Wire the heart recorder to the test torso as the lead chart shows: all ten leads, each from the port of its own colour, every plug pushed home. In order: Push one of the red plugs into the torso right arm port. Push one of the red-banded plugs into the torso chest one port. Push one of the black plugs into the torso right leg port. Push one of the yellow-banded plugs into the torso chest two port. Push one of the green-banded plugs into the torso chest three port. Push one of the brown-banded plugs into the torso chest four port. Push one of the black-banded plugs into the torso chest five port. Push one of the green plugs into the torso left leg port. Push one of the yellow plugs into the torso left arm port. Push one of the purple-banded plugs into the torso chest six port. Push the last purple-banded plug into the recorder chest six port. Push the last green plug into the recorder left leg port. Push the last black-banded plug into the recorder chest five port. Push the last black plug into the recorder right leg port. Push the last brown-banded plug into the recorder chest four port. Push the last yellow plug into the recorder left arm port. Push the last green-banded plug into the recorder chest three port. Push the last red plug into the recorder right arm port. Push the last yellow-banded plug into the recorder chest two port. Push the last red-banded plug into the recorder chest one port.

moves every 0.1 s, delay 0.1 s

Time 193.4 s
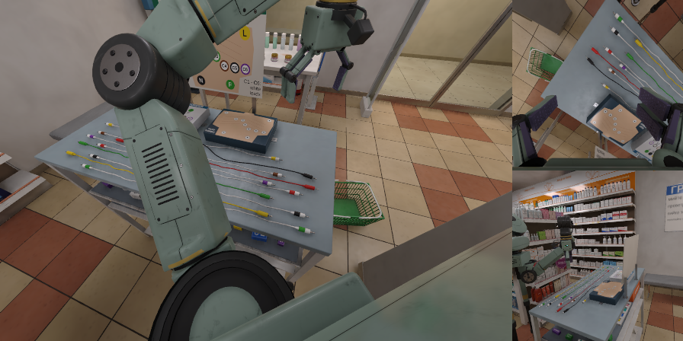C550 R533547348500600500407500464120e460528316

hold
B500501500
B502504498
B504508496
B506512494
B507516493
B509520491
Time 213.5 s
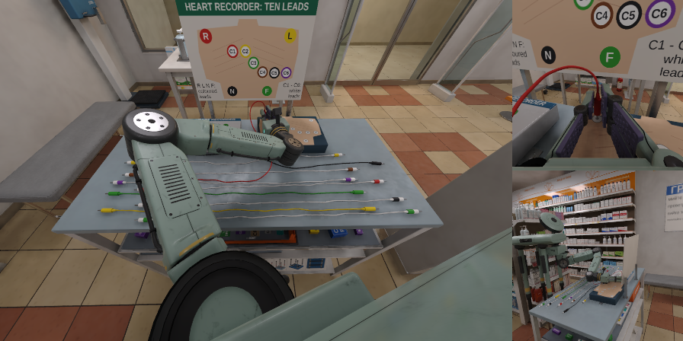C550 R509594406473506596596498527010e446558321

R500507498492500498500
R500508499
R500509498
R500511498
R500511499
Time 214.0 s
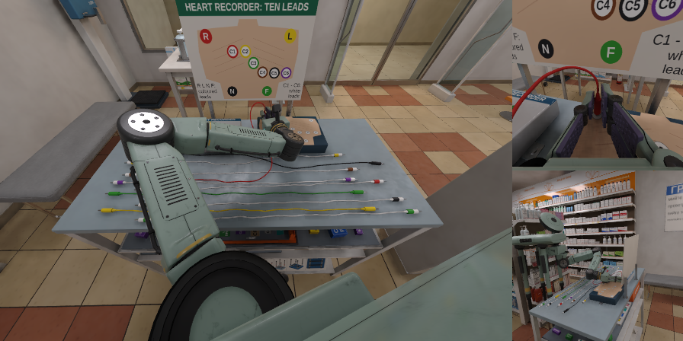C550 R509596406473513595596497527010e444558321

R500510499
R500507499
hold
hold
hold
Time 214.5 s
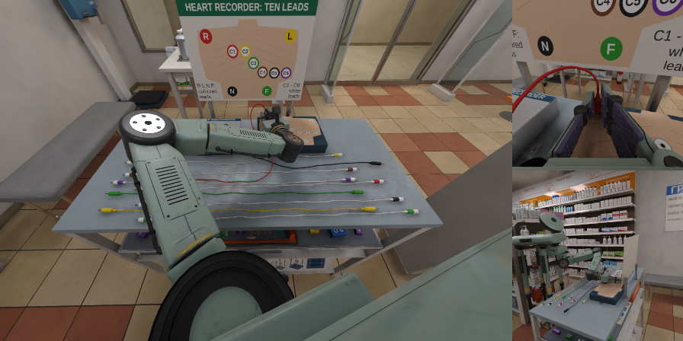C550 R509597406473513595596498527010e445559321

R500503499
R500500500497500500510e502493499
R500500500498500500508e501494499
hold
hold
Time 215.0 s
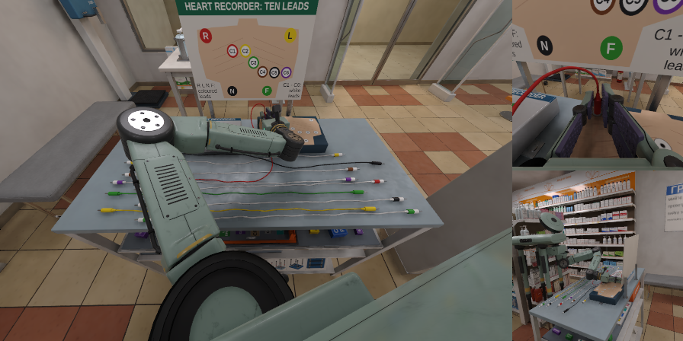C550 R509597406473515595596498527016e445557320

R501499498
R503497491
R505494481
R510480471499499499500
R516468464497498496529
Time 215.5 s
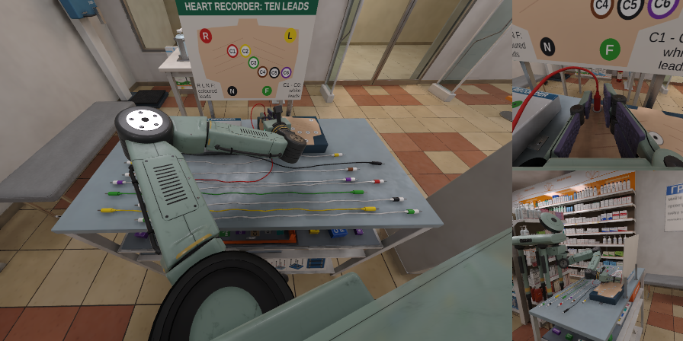C550 R510595402473515595596498527019e445556320

R528474462493495489500
R540488464488492482500e531505520
R547499468485490479500e541496522
R548503470484489478500e547486518
R549504469484488477500e546481513
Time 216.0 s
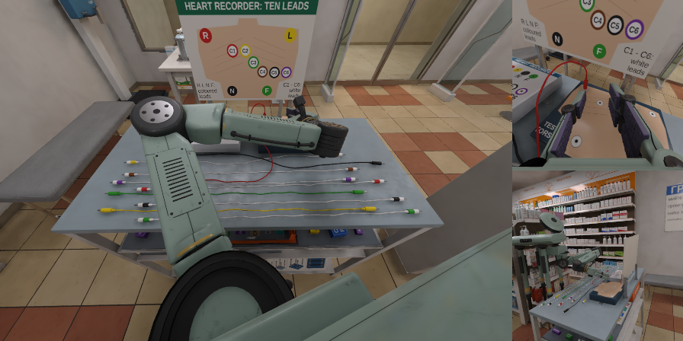C550 R527586383470537588590481538042e455553325

R549505469484488477500e542481508
R548504469484487478500e540488507
R550504469484486478500e540494507
R549505469483485480500e540497506
R549505469483484482500e539496503
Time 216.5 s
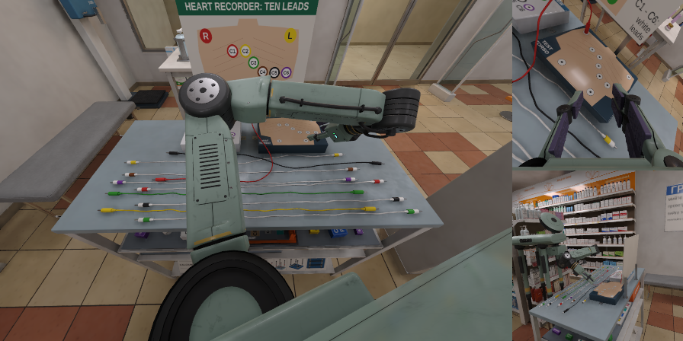C550 R554588366475572565565463566048e479545331

R549504469482483483500e540502503
R549504469482482484500e539509504
R549504469482481485500e537503500
R548505470482481487500e535503498
R545504471482481488500e531510499
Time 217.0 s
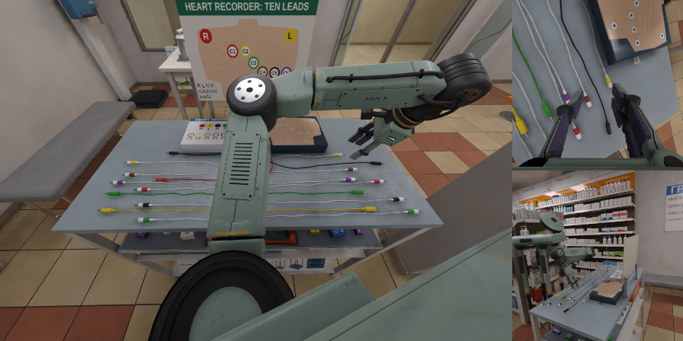C550 R581591349485594530527475593048e501546332

R543506473483482488500e526516501
R534513480488487490500
R523519486492491493500
R511518493495495496500
R503512498
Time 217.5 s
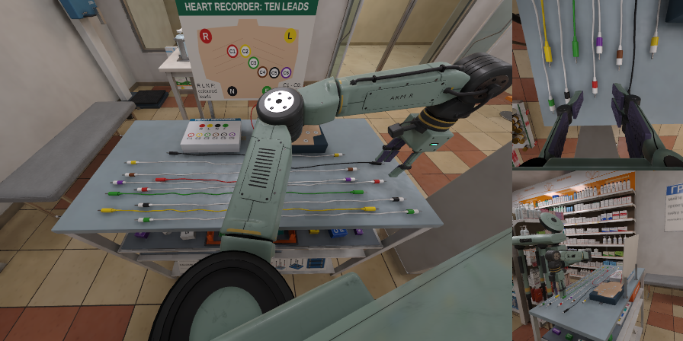C550 R601596336498600501496499600048e514554333

R500507500
hold
R500501501
hold
hold
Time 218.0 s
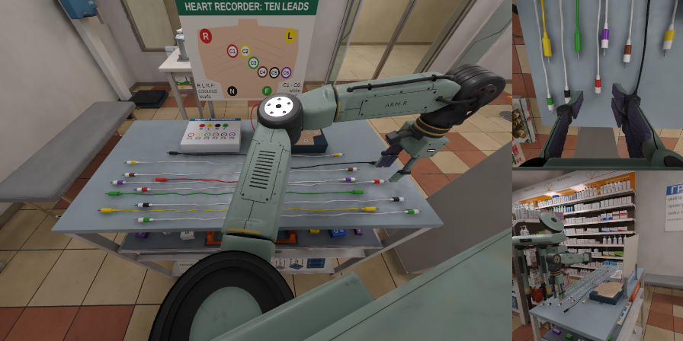C550 R602599336500600500495500600048e514556334

hold
R495507500500500500469
R491514500500501500500
R489518501e487507504
R490519500500501500500e487508504
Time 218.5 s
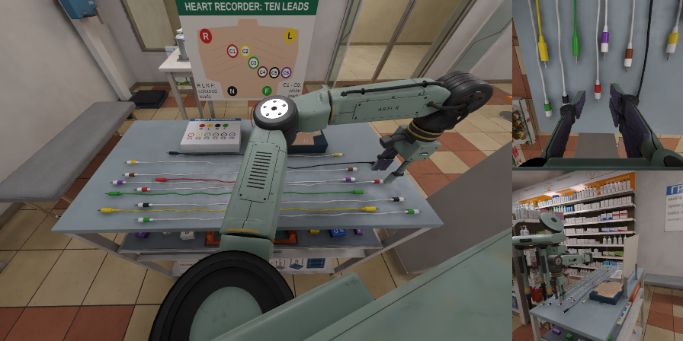C550 R600603336500600500496500600037e512558334

R494517500e492508503
R497515500e495507502
R499511500e498505501
R499508500500500500483
R500505500
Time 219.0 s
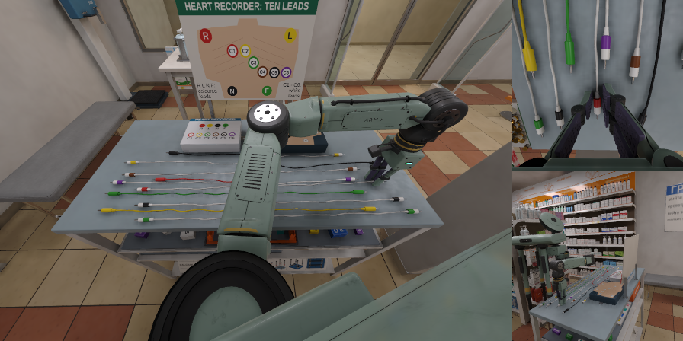C550 R597611336500600500496500600017e508561336

hold
hold
hold
hold
hold
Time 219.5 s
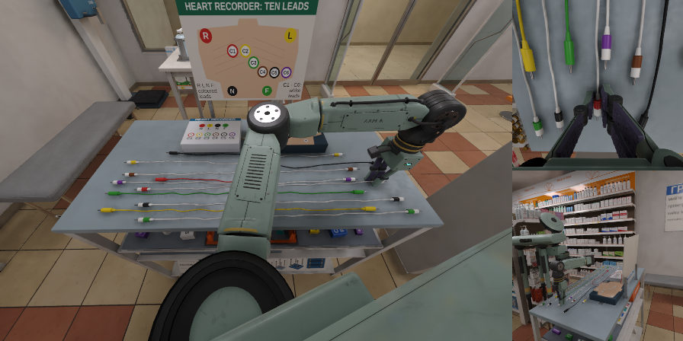C550 R597612336500600500496500600011e508562336

hold
R500490501
R499477501501501500500
R495458503503503501500e501476495
R489447508505505504500e501467492
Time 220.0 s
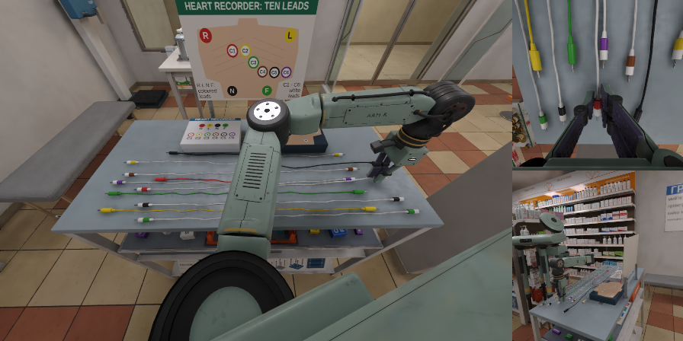C550 R597605336500600501498499600010e508560335

R478456518511511508500e496466491
R467473526517516512500
R461485531520519514500
R460491531521520515500
R461494531521519516500e473481494
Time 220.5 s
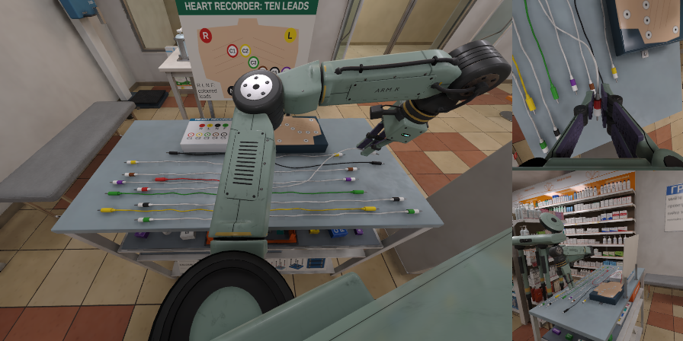C550 R581587348486594530526475593010e502544332

R461495532520518517500e472480492
R461495531519517518500e472482491
R459494532519517519500e471482489
R460493531518515520500e473491493
R460493531518513522500e473501497
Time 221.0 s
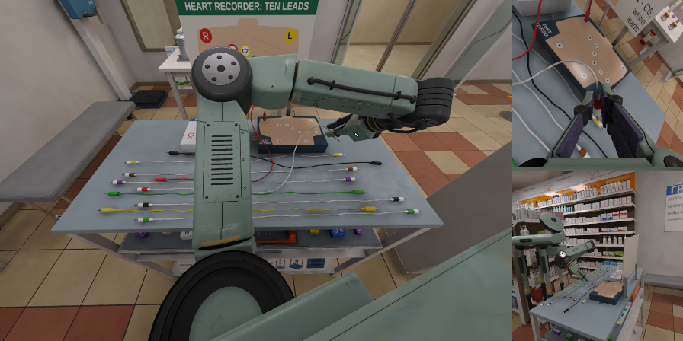C550 R559584366474569568565461565010e487535327

R461494531518511523500e475507499
R461494531518510524500e474507498
R462493529517509524500e474505496
R463495529517509524500e472508496
R464501531517509523500e469519499
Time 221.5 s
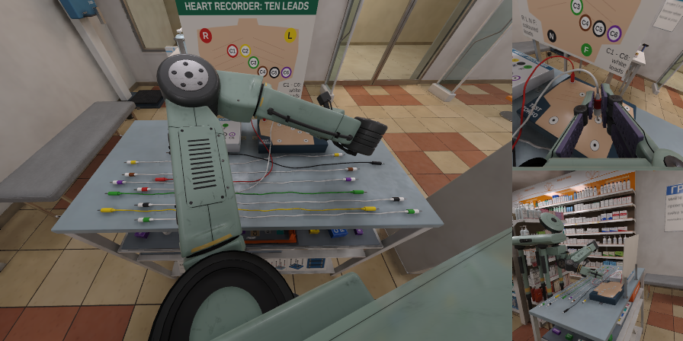C550 R538581382468530590590479539010e472537325

R466508533515508521500e468526500
R476518528510505513500e480524502
R487525522505502506500
R495522515
R498514508
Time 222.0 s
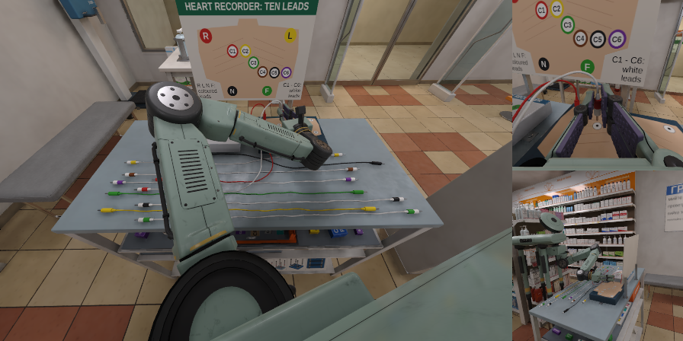C550 R524589397472504596596498528010e460547326

R499507503
hold
R500501501
hold
hold
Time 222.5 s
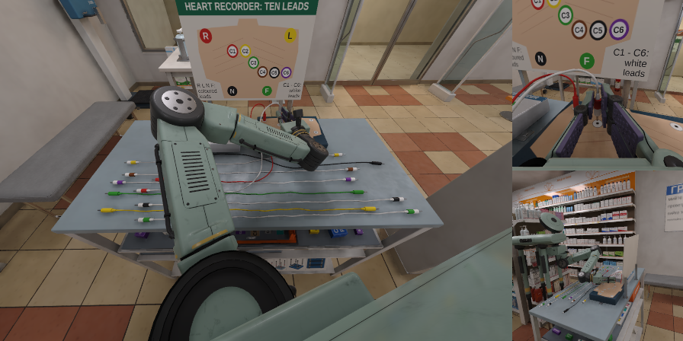C550 R524591398473504596596498528010e460550327

hold
hold
hold
R500501500
R500503500
R500505500
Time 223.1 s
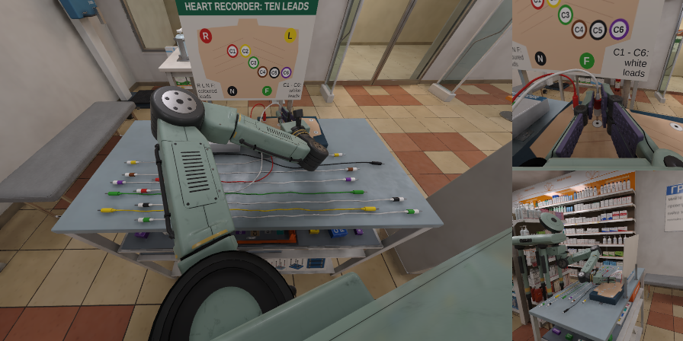C550 R524592398473504596596498528010e460550327

R500505500
R500505500
R500505500
hold
hold
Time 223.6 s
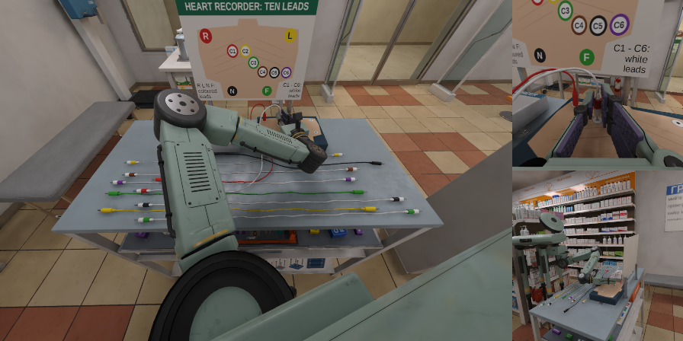C550 R524594398473504596596498527010e461552328

hold
hold
R500502499498500500500
R500503499495500499500
R500504498492500498500
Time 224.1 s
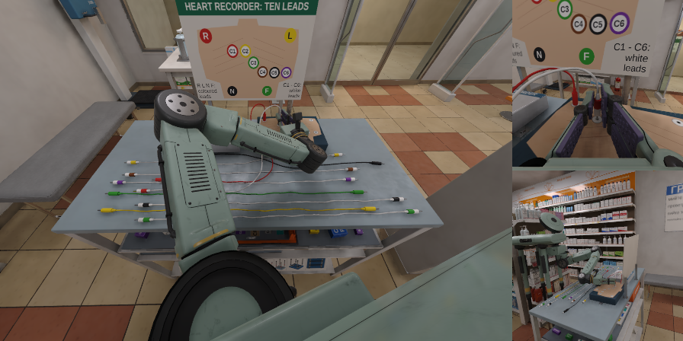C550 R524594399473505596596498528010e461552328

R500506498491500498500
R500508498492501498500
R500509499
R500509498497500500500
R500510498
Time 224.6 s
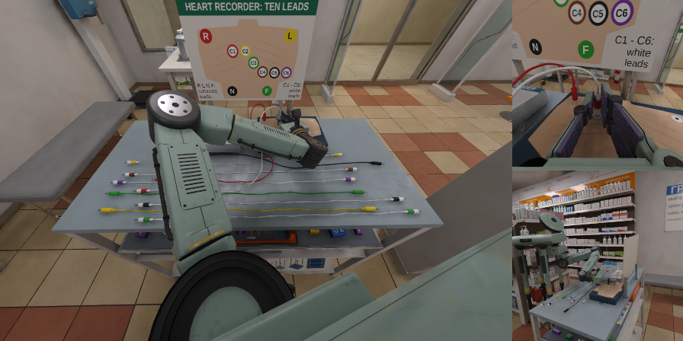C550 R524595399474514595596497527010e458552327

R500511499
R500510499
hold
hold
R500503499
R500500500498500500510
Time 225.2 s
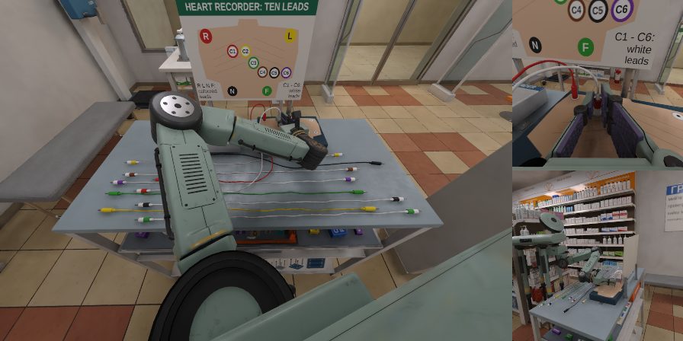C550 R524597399473514595596498527010e459552327

R500500500498500500508
hold
hold
R500499498
R502497490
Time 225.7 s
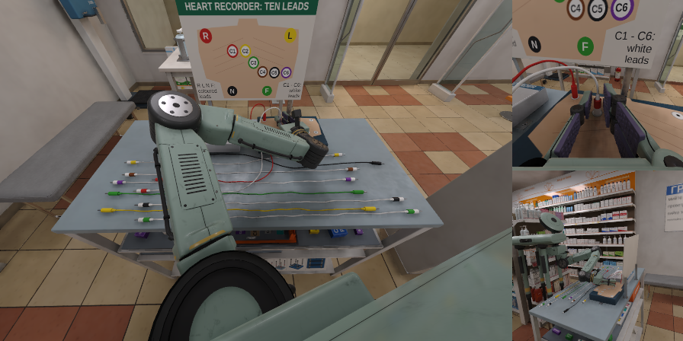C550 R524596398473516595596498527019e458552327

R506493480500500499529
R512479470499499498500e506487498
R519467465496497495500e511484499
R532474467491494488500e522499509
R543491476485491481500e534514518
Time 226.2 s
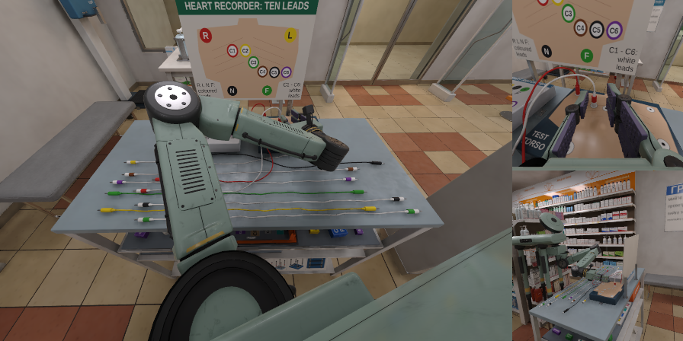C550 R531586385472522594595494530034e460547326

R549501481482490477500e543505515
R549504483482490477500e542493508
R549504483482489477500e541491505
R549505483482488478500e540495504
R550505483481487479500e540494502
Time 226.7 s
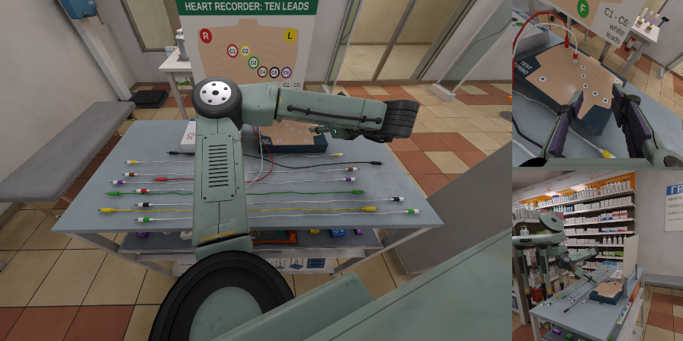C550 R557587374473562574579470554048e481548332

R550505482481486480500e539501502
R550505482481484481500e540502500
R548505483480483483500e539503498
R549504483480482484500e542509498
R548504483481482486500e541515497
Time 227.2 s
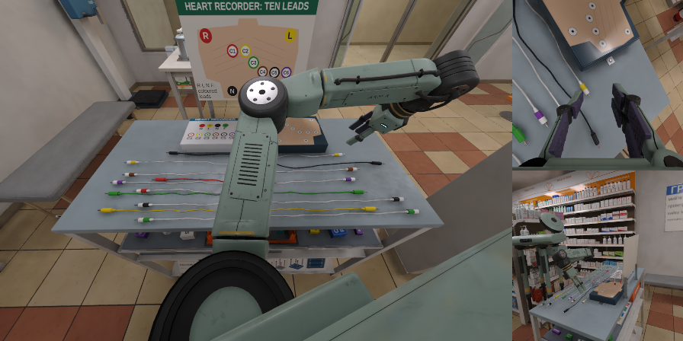C550 R585590365483591538546473585048e504548333

R547506484480482487500e539510494
R543506485482484488500e532505492
R535512488486487489500e522510496
R525519492490490492500e514516500
R513519496494494495500e504512502
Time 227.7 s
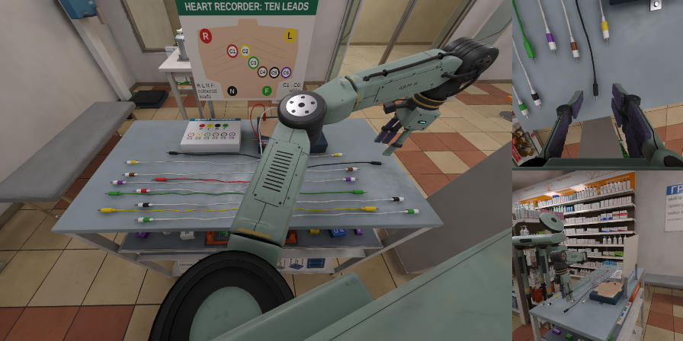C550 R607594357497600504514497599048e524553330

R504514499e499509503
R500507500e497503502
Re499501501
hold
hold
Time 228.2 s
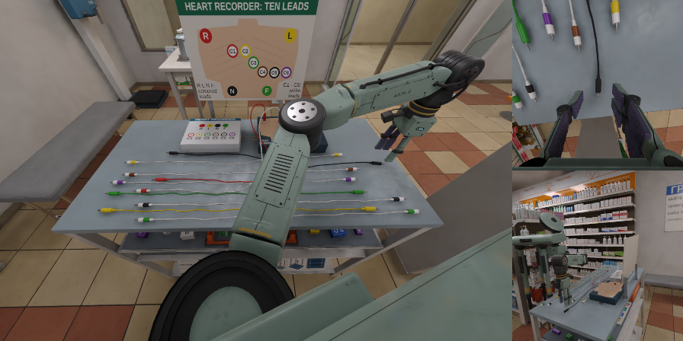C550 R610599356500600500511500599048e525557330

hold
R495507501500500500469
R491515502
R490519503
R490519502500501500500
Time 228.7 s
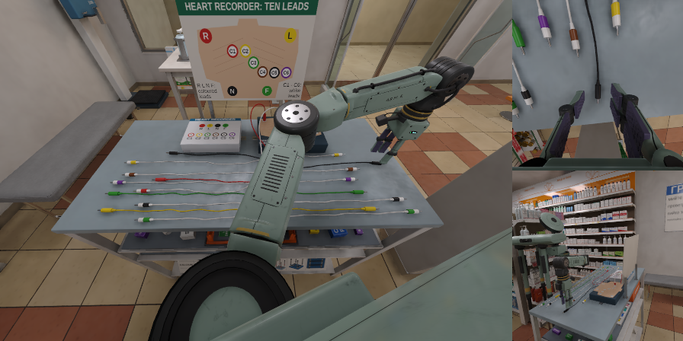C550 R607603357500600500511500599040e523559332

R493517501
R497514501
R499512500
R500509500500500500483e500501501
R500505500
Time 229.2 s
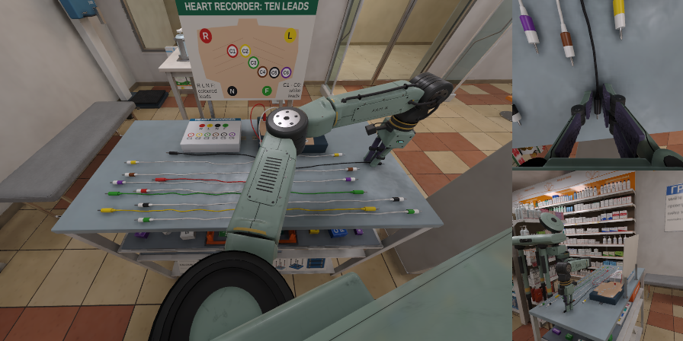C550 R605612357500600500512500599017e518564334

hold
hold
hold
hold
hold
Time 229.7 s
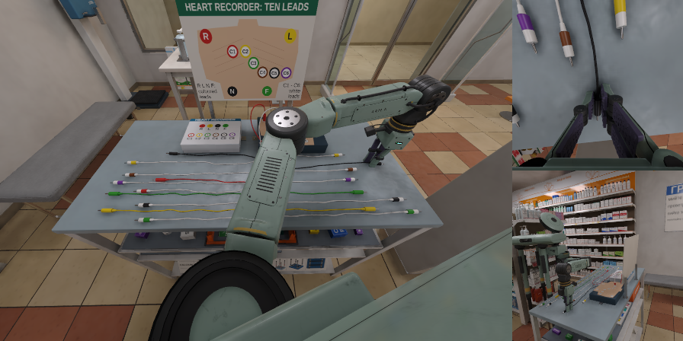C550 R605612357500600500512500599011e518564334

hold
R500491500
R499478501
R496459501502502502500
R489450501505504504500e502470493
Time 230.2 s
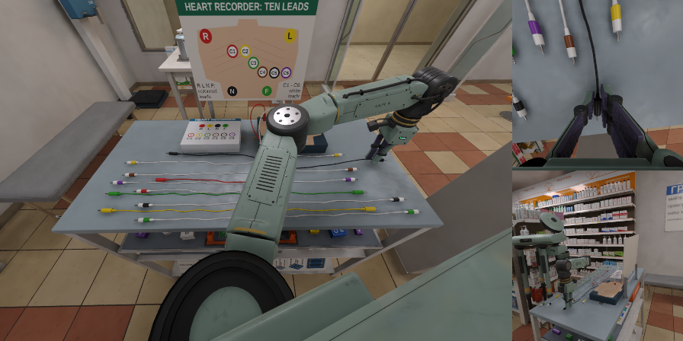C550 R604606357500600501512499599011e519562333

R476455502511509507500e487465494
R462469504517514511500
R455483506520517514500
R455491506521517514500
R456495506520516515500e464479496
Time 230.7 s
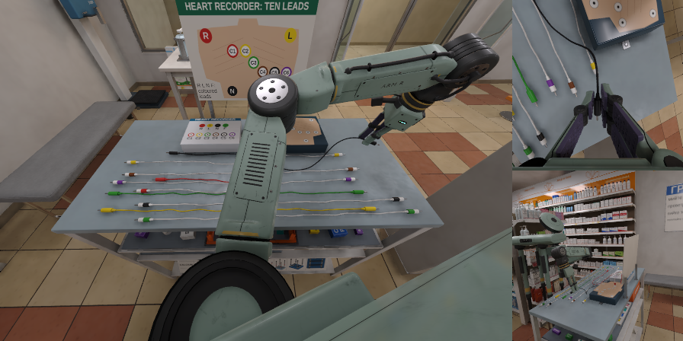C550 R589588359488596526533479592011e509546331

R454495506520516516500e464477493
R454494506519516517500e466478491
R454494506519514519500e468479489
R453494505519513520500e471487491
R454494505519512521500e471494494
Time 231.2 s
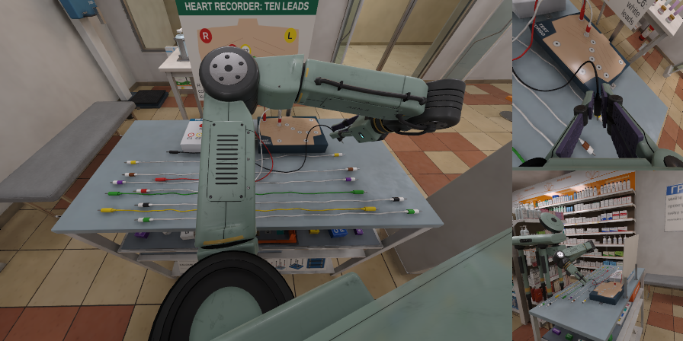C550 R562584362475569568570464562011e490535327

R455493505519510522500e475491492
R456493505518508522500e477494492
R456493505518507523500e475500494
R455495506518507523500e473502494
R458501508517507521500e474504495
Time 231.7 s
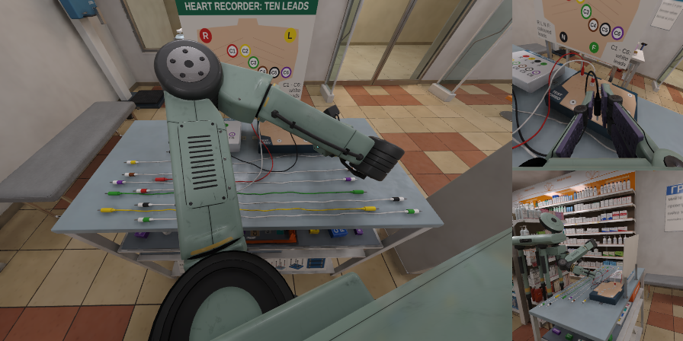C550 R537580365469529591591482537010e474532323

R462509511515506519500e476508497
R473519515510504513500e484517503
R486525516504501506500
R494521513501500502500
R498512507
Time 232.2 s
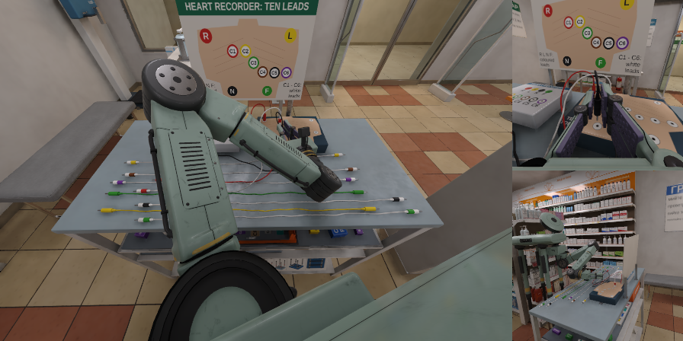C550 R522589371471504596596499529010e464538323

R499506503
hold
hold
hold
hold
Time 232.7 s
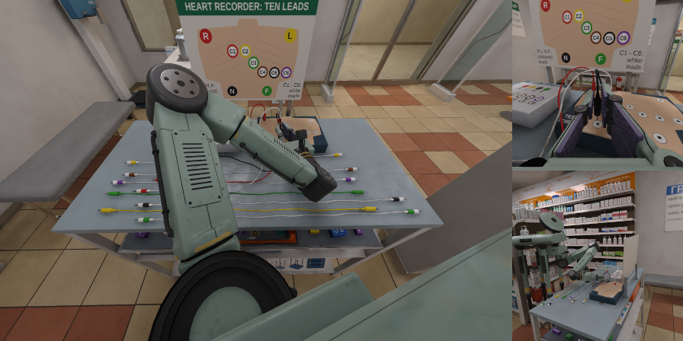C550 R522591373472504596596499528010e464540324

hold
hold
R501502500
R501504500
R500505500500500499500
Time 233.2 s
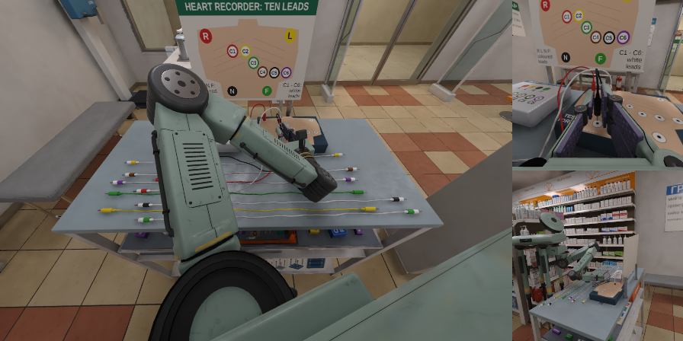C550 R522592373472504596596499528010e464540324

R500504500
R500504500
R500505500
R500504500
R500503500
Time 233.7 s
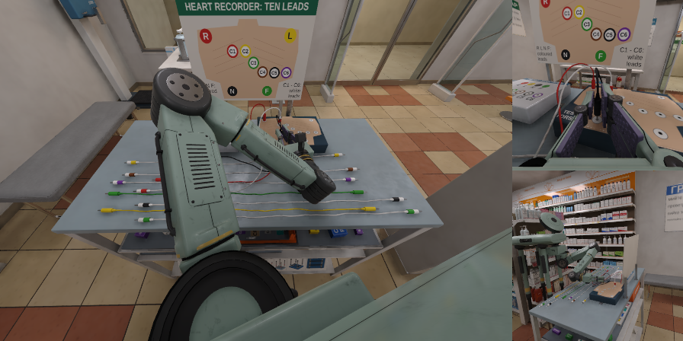C550 R522594373472504596596498528010e465542325

hold
hold
hold
R500502499498500500500
R500503499494500499500
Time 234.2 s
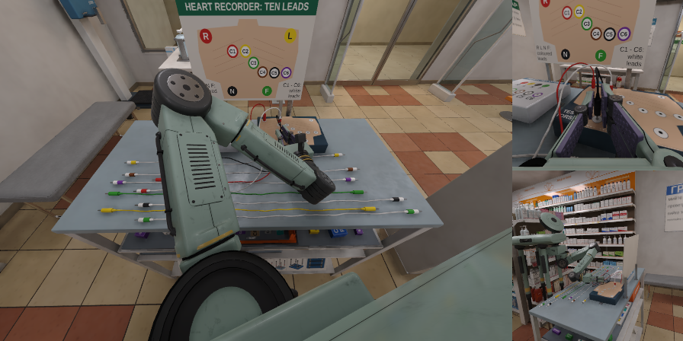C550 R522594373472504596596498528010e465542326

R500504499492500498500
R500506498491501497500
R500508498493501498500
R500508498
R501510498
